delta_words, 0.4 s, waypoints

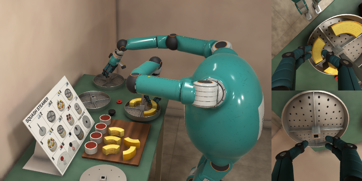R -154 1022 2032, -39 90 22, -52 -1 -85, 46, tips 0 -32 145, 12 31 147, -12 31 147. L 114 1041 1728, -1 100 1, -81 0 -58, 26, tips 0 22 146, 12 -21 147, -12 -21 146. Base. Camera 1097, 1 49 87, 100 -2 0

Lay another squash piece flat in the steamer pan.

R up 1 open 1t500500500i500500500m500500500 L right 8 up 33 near 17 ccw 1 open 22t500511499i500488499m500489500 B500500500
